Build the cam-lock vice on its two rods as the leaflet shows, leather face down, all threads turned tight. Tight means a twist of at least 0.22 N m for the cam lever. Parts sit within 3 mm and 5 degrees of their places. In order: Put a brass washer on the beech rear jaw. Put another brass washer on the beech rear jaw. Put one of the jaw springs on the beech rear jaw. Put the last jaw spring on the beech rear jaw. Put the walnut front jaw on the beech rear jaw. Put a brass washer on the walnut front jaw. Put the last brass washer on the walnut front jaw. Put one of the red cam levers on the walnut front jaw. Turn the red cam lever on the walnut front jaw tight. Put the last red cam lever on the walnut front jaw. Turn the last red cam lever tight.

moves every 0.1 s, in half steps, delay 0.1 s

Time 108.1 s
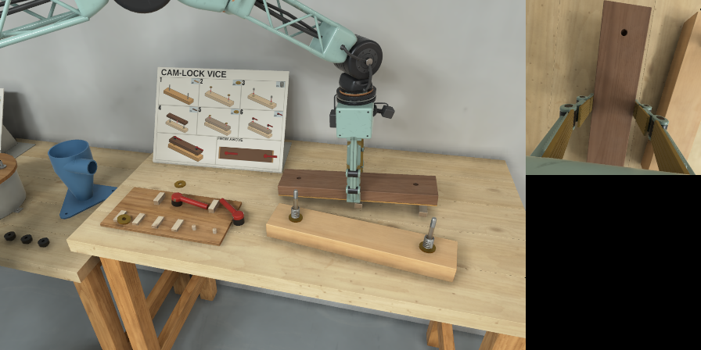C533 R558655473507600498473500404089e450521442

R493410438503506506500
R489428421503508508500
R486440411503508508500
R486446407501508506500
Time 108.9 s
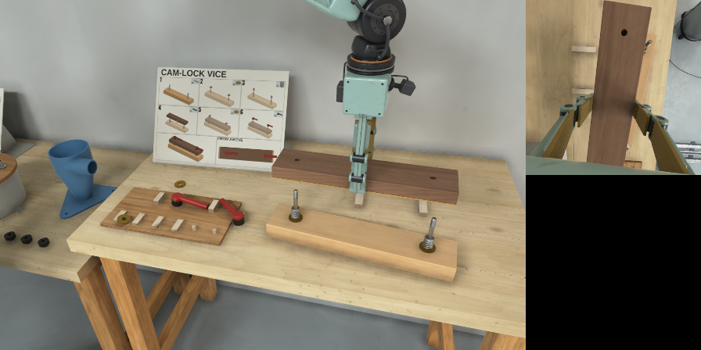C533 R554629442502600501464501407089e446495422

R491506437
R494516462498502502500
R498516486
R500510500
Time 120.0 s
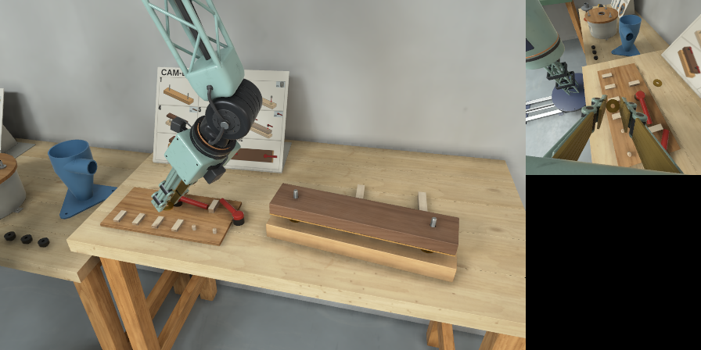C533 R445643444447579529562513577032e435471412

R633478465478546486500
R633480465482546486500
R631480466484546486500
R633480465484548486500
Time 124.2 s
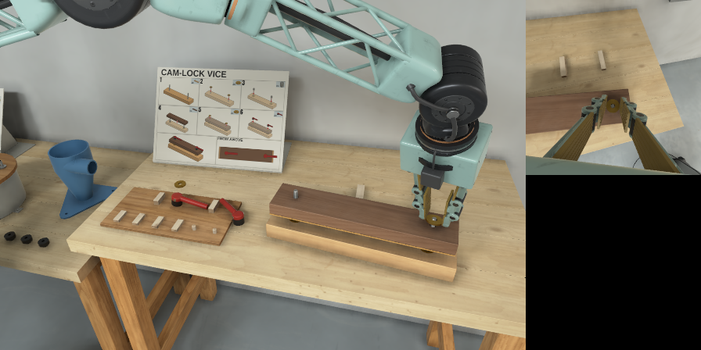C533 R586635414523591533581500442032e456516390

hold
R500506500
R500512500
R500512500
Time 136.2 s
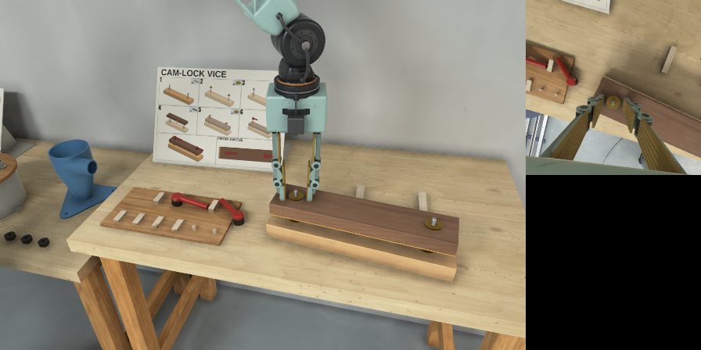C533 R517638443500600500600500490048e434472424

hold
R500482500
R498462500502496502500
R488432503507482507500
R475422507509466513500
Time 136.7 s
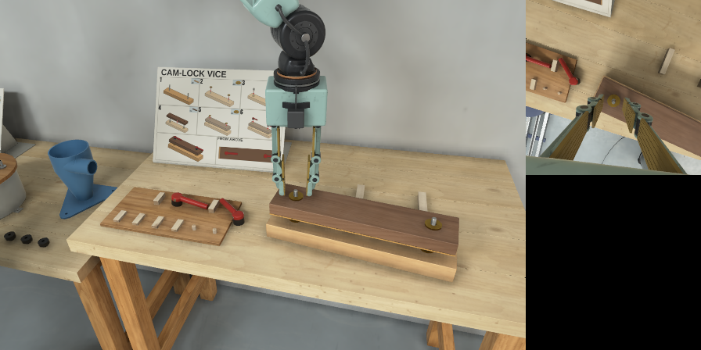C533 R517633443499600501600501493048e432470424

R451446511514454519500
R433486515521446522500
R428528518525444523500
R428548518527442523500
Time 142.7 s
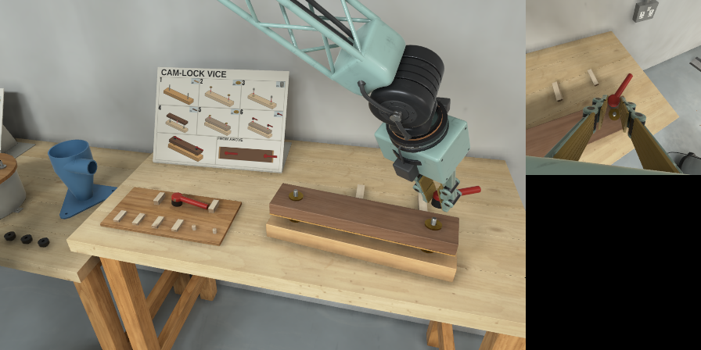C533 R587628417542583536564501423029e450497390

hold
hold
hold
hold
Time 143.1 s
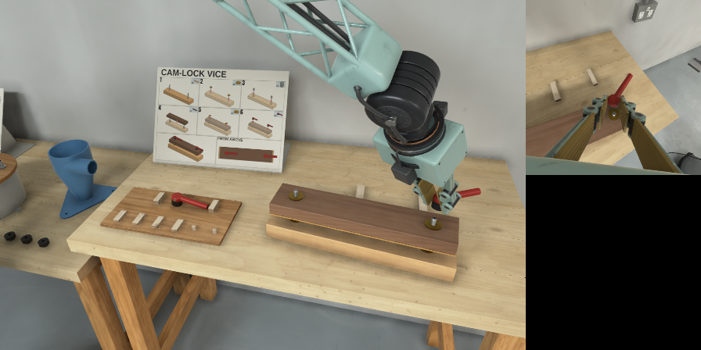C533 R587629417543583536564500423029e450497390

hold
R493502489496498502500
R485506477493496507500
R485506473493494509500
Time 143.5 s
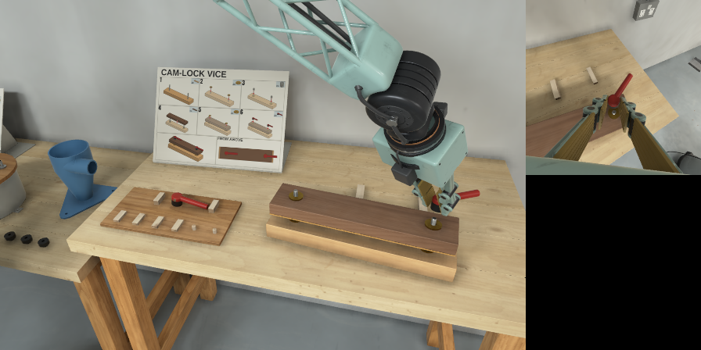C533 R586629416542584535565499424029e450497390

R487508477495496509500
R493508487
R498508496
R500508500
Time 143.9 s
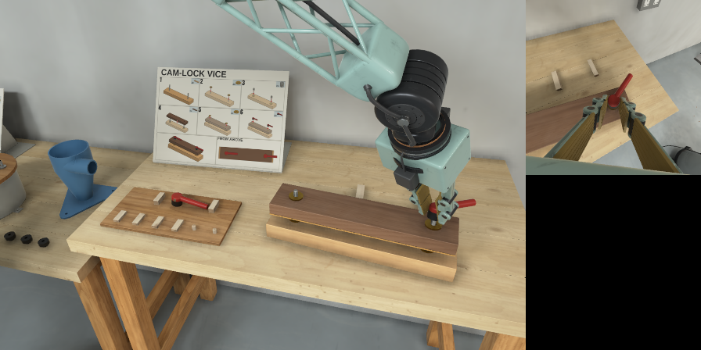C533 R584631412537587533566500425029e450499388

R500510500
R500508500
R500510500
hold
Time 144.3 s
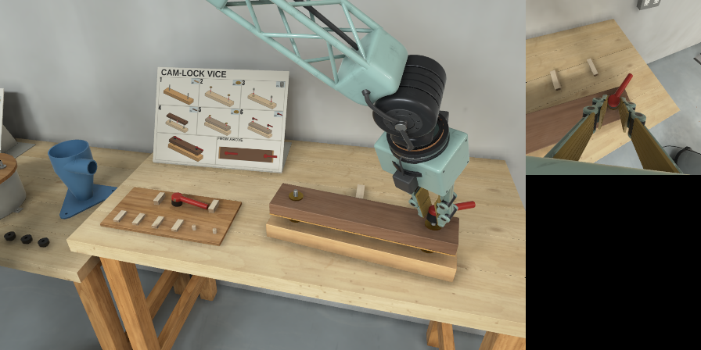C533 R584633412538587533566500425029e450500388

hold
hold
R500504500
R500508500500498500515
hold
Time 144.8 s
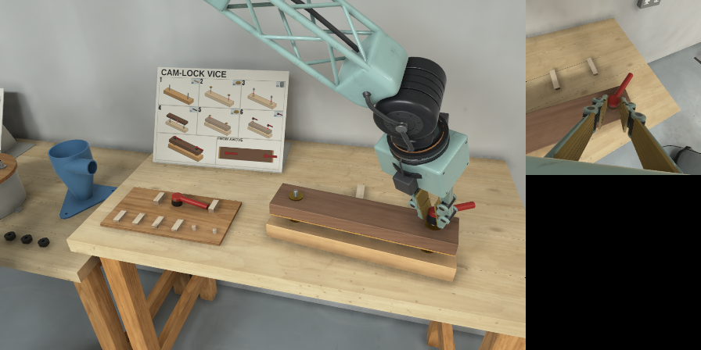C533 R584634412537587533566500425029e451500388

hold
hold
hold
hold
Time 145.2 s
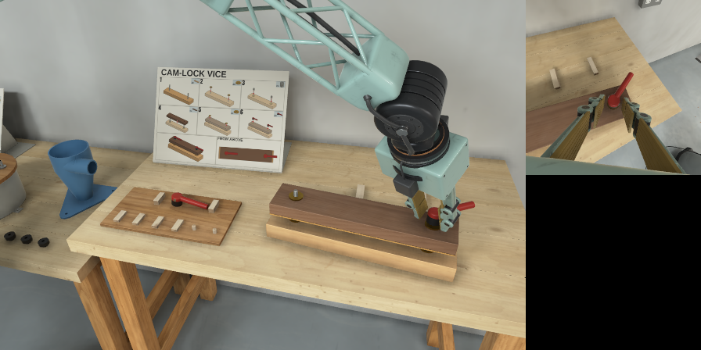C533 R584635412537587534567500426044e451501388

hold
hold
R483500488
R465500474498502500500
R450498463492502503500
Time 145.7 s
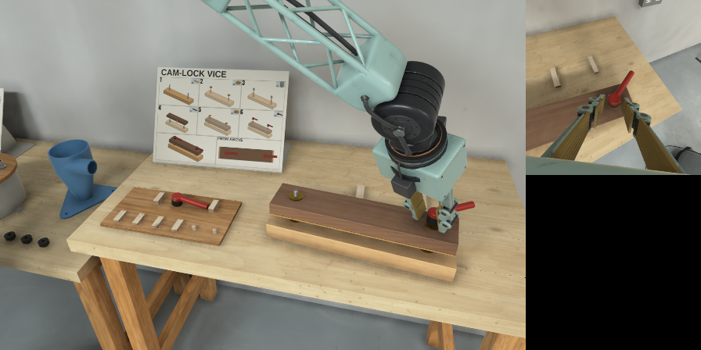C533 R582635411537587533567500426044e451500388

R444498468485502508460
R447502498479502512460
R458500537477502513460
R480502575475500513462
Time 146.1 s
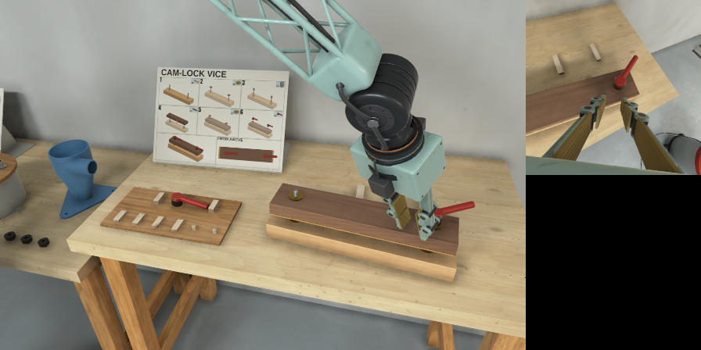C533 R571634407535591524565495425031e446490388

R504502594475500511500
R540502592475500509500
R571502581477498507500
R591502544482494502500
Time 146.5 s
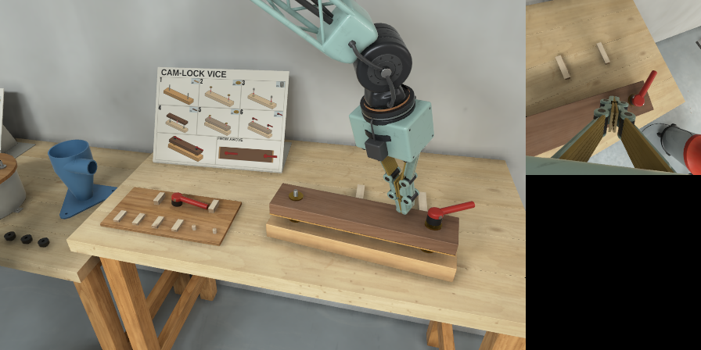C533 R575634424528595510566488426000e448493405

R600502509491492495500
R596500475497490490500
R584502439497486488500
R558504409497484490500
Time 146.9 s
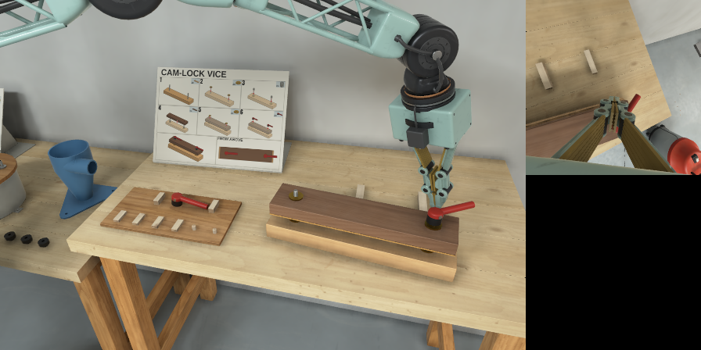C533 R593634425528596504571483431000e456518410

R518500391495480492500
R475502398496478496500
R436498427494478499500
R413498459492478503500
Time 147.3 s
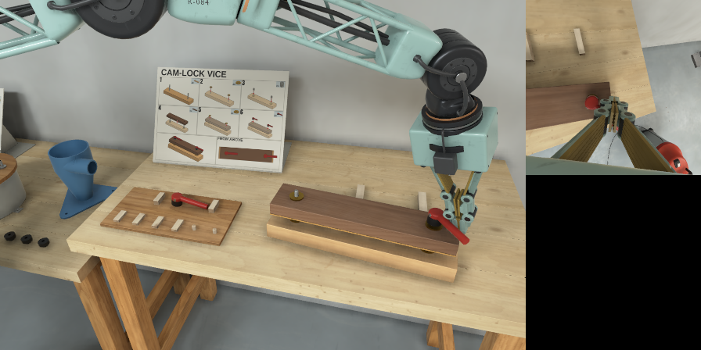C533 R594635405530595505579479443000e457522399

R402500505490474505500
R404500545489472507500
R433502584489472507500
R473502606489470505500
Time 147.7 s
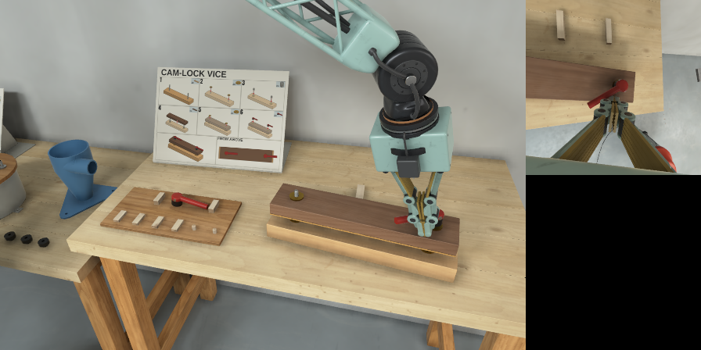C533 R575635407528596505588476460000e450497398

R525504604490470503500
R564502586490472499500
R587504545492474497500
R596504510493474493500
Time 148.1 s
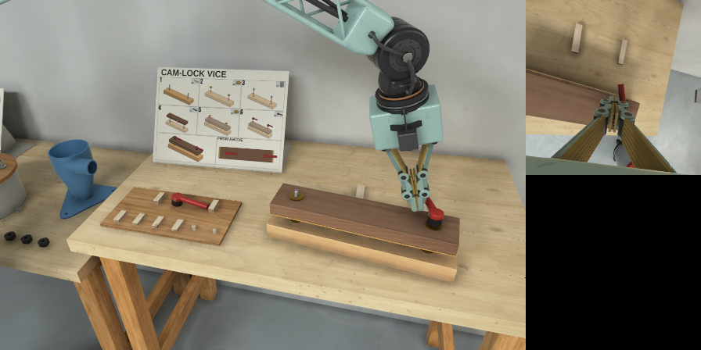C533 R582635426527596503595474481000e451502410

R591504466495474490500
R577506429495472490500
R550504428497478492500
R525502457
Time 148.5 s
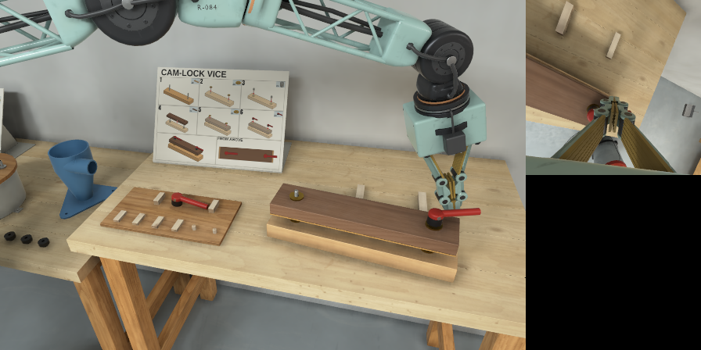C533 R598635418529596503596471500000e458527408

hold
hold
hold
hold
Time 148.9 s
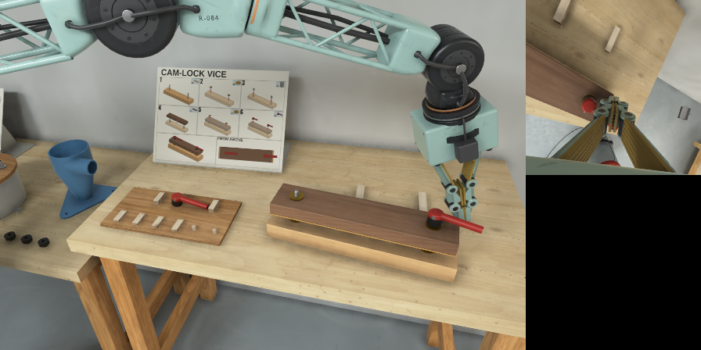C533 R599636415530595504595469502000e459530404

R502500500500500498500
R502500500
hold
hold
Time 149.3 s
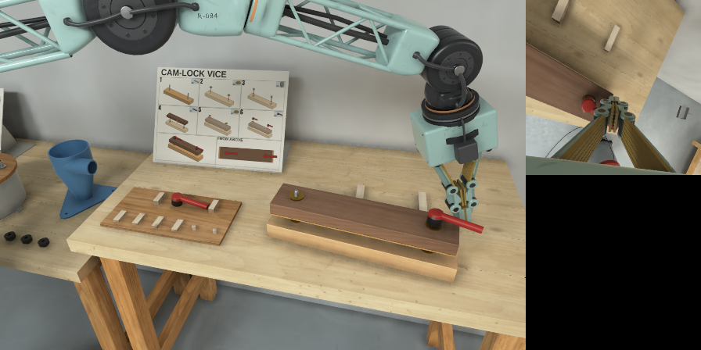C533 R600636415531595504595469502000e458529404

hold
R483500458496488500500
R461500420492478503500
R433496419492474503500
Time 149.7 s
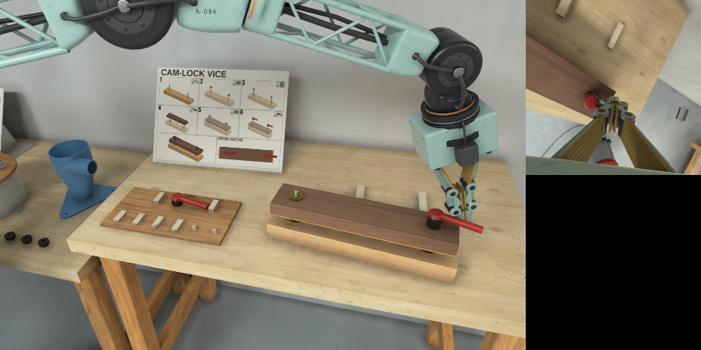C533 R598636411531595504595469508000e458526403

R412498451492474505500
R401498499491472507500
R404496539489472509500
R430502580489472509500
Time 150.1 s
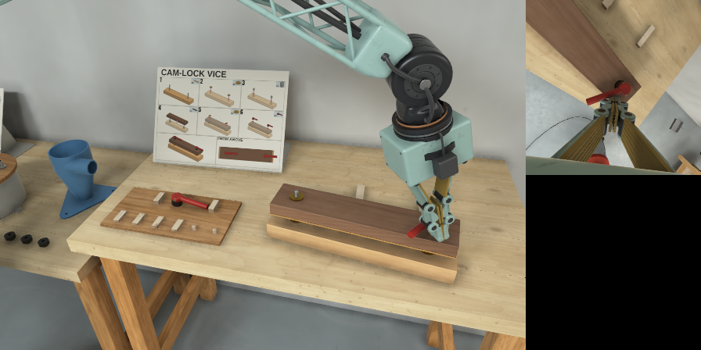C533 R580635403530595505591470528000e452502397

R467500604489470507500
R519502605489470505500
R562502590490470501500
R586502553492472497500
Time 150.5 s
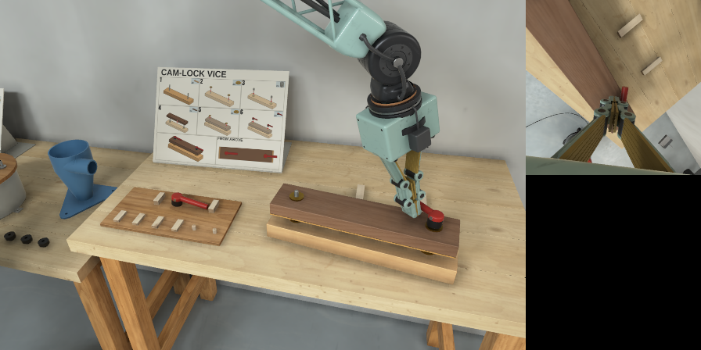C533 R577635422527596503584475548000e449497408

R594502514495474494500
R590500476495476492500
R577502435495474490500
R550504408493472491500
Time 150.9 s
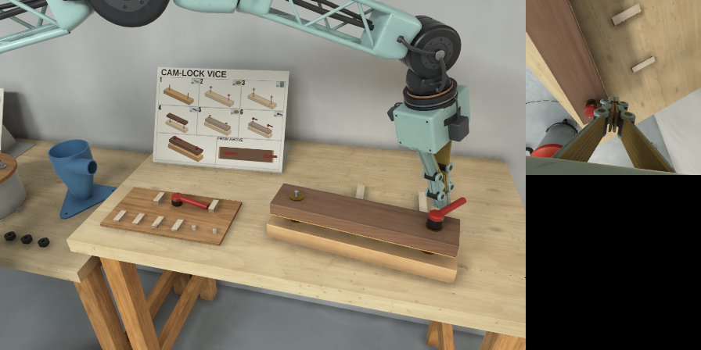C533 R594635423527596502573478564000e456521411

R506500393493472493500
R465500401492472497500
R428498433492472501500
R408498472492474505500
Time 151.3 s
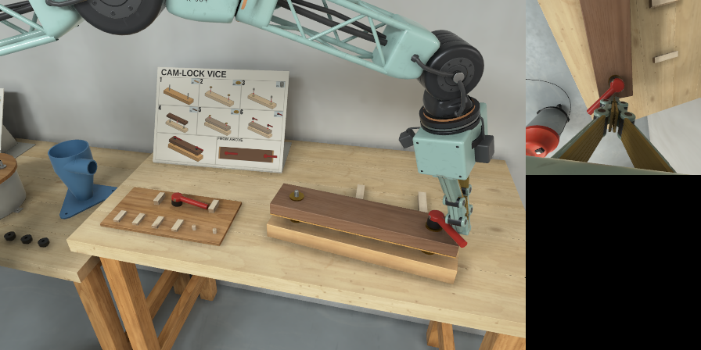C533 R593635403530595503558479579000e457521399

R401502517491474507500
R409502554489472507500
R442506591489472509500
R483504606489472507500
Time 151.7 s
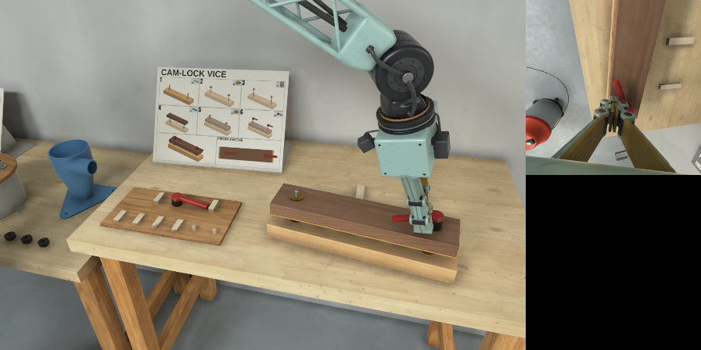C533 R575635408529596503541485590000e449497400

R535506601490472503500
R571508581492470499500
R590506536494472497500
R594508498493476495500
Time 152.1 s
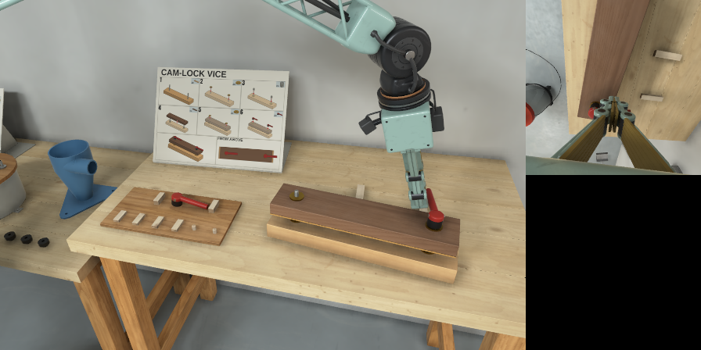C533 R583635426527596502522492597000e451504412

R586504458495476492500
R566506424495474492500
R531506400495474492500
R488506393494476497500
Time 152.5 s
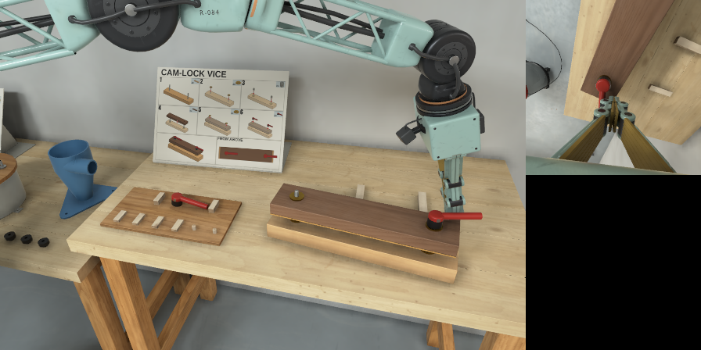C533 R598636417529596502504497600000e458529408

R446502413494480501500
R416500449494484503500
R402498487494486505500
R401500531493486509500
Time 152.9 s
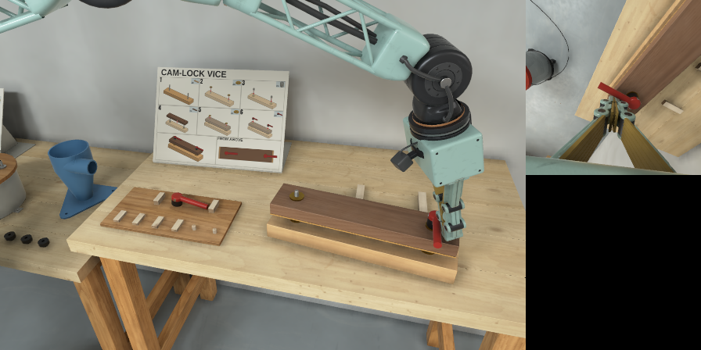C533 R587636402530595503490500599000e455512397

R421504569493488511500
R459508599495490511500
R502506608495494507500
R550506593496496502500
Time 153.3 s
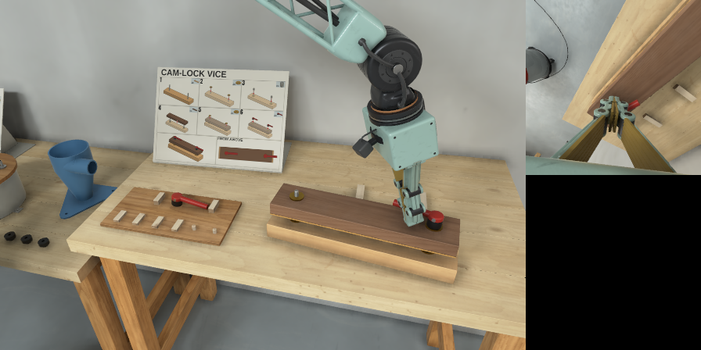C533 R574635416528596502482503598000e449495404

R582506568500496498500
R595506524502498496500
R585506491503500494500
R567502473503500492500
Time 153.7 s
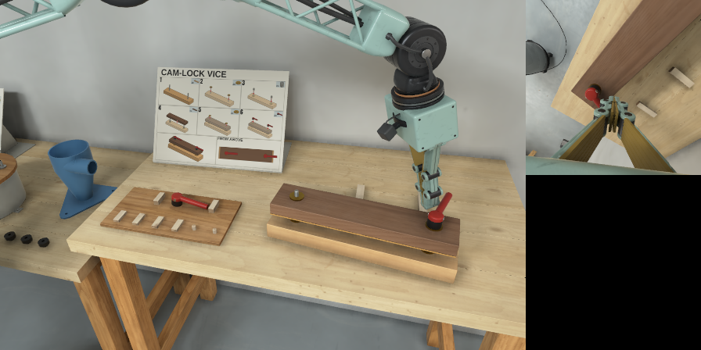C533 R590636427527596500480505598000e454515413

R545498467
R524474479503500494500
R509452489504500496532
R499446488506500497500
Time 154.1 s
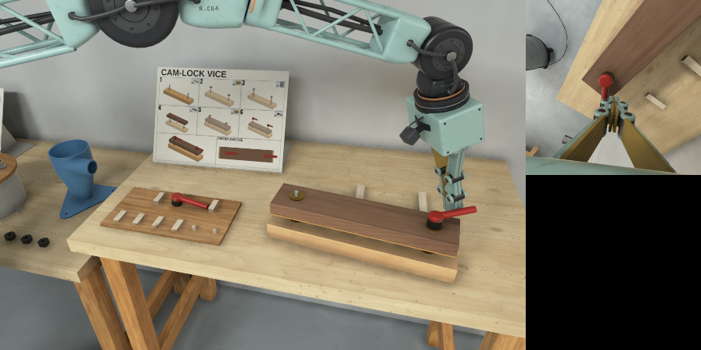C533 R598633422529596502480504598000e458528409

R492466481506498499500
R491492471
R489502471504500500500
hold
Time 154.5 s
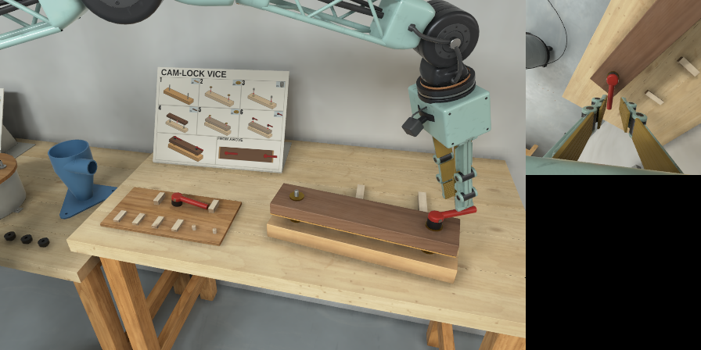C533 R596627417530595505479501598032e456519406

hold
R500500500
hold
hold
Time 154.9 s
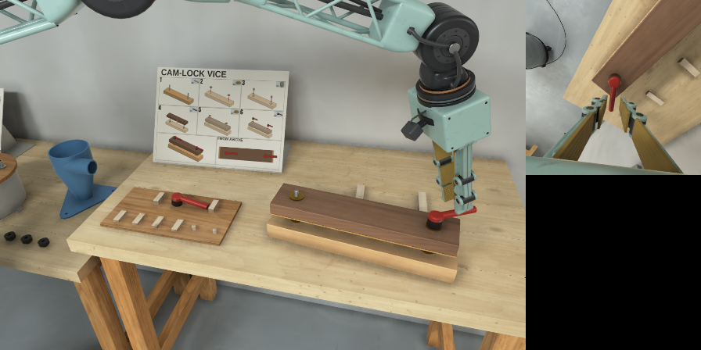C533 R596627416530595506480500598032e456516404

hold
hold
R498502502
hold
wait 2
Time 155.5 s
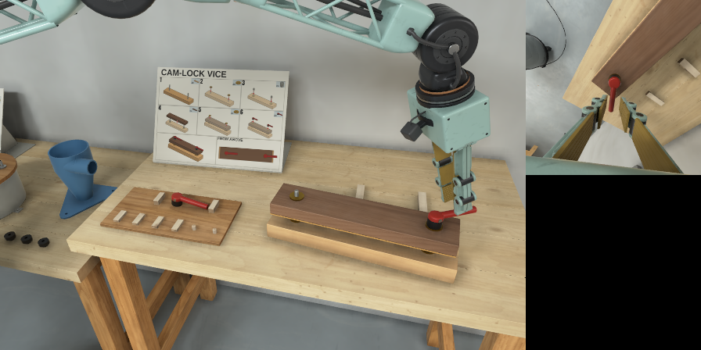C533 R595627416530595506480500598032e456516404

R500518500500498500500
R500534500500496500500
R500542500
R500530500
R500518500
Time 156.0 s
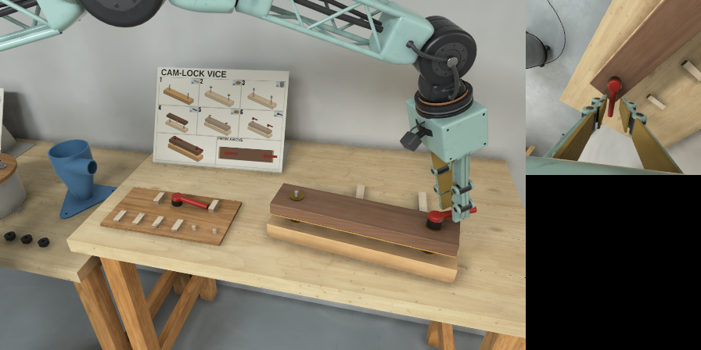C533 R595633416530595507478500598032e457520404

R500514500
hold
hold
R500500500
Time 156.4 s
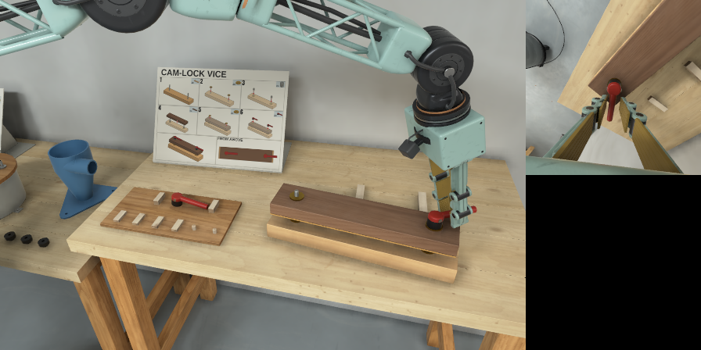C533 R595636416530595507478500598032e457521404

R500502500500500500475
hold
hold
hold
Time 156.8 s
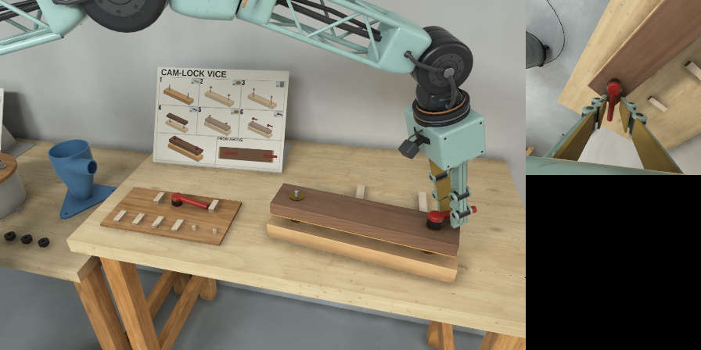C533 R595636416530595507478500598032e457521404

hold
hold
R500498502500502500500
R500498498500514500500
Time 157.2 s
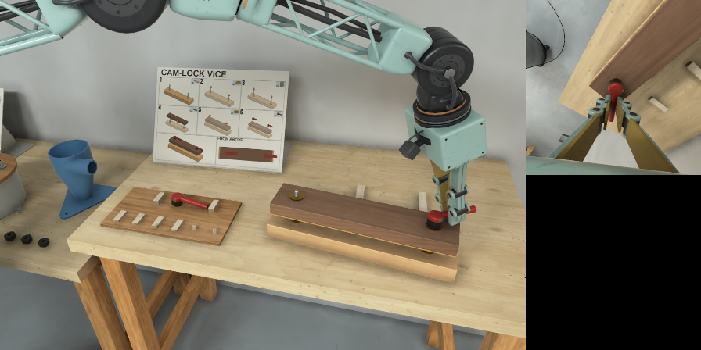C533 R595636416530595507478500597013e457521403

R502498496500526500500
R501498494500534500500
R499498492500536500500
R499498492500536500500
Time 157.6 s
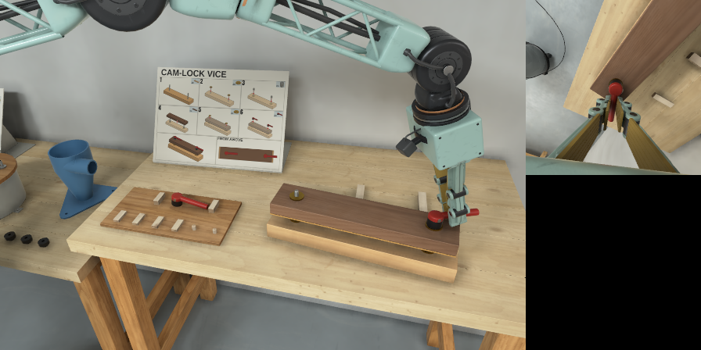C533 R596636414531595502492500600013e457521405

R499498492500536500500
R497498494500536500500
R497498494500536500500
R497498494500532500500
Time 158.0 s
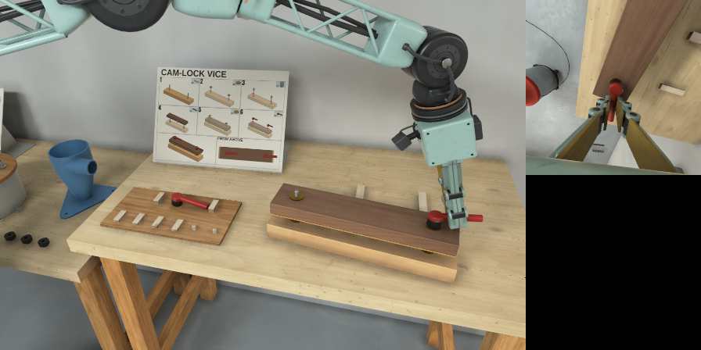C533 R596636412531595495516500599013e457522407

R497498494500528500500
R498498496500524500500
R498498498500520500500
hold
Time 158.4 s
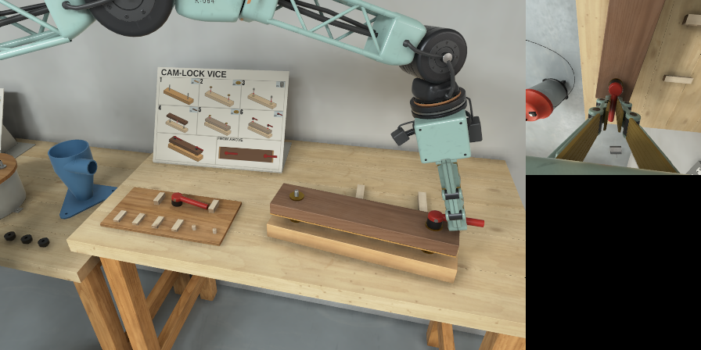C533 R595636411529595489533500594013e457524409

R498498502
hold
hold
R498498502502506500517
hold
